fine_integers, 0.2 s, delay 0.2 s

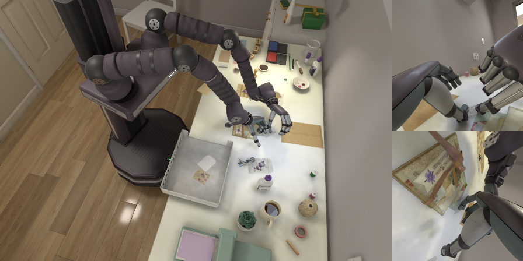R 727 113 31, 72 -16 -67, -3 97 -26, 66, tips 15 -13 139, 16 100 141, 7 35 80, -9 32 70, -22 31 63. L 774 185 33, 32 -73 -60, -76 18 -63, 51, tips 13 -8 137, 21 -75 141, 4 -75 141, -12 -75 136, -28 -77 121. Camera 786 -650 1131, -28 48 -83, 86 52 0
72709,11298,3061,-1612,23174,-2947,6626,1477,-1345,13945,1563,10037,14058,671,3524,7990,-874,3177,6986,-2234,3124,6270,77447,18513,3271,13998,-23275,13448,5128,1342,-838,13654,2096,-7456,14054,415,-7476,14059,-1241,-7509,13606,-2765,-7713,12110

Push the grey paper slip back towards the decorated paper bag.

72553,11148,2002,-1613,23168,-2950,6492,1463,-1325,13932,1523,9740,14058,673,3525,8001,-875,3172,6990,-2236,3123,6278,77233,18774,2961,14017,-23293,13469,6008,907,60,13668,2094,-7491,14051,415,-7489,14084,-1239,-7518,13605,-2763,-7729,12110
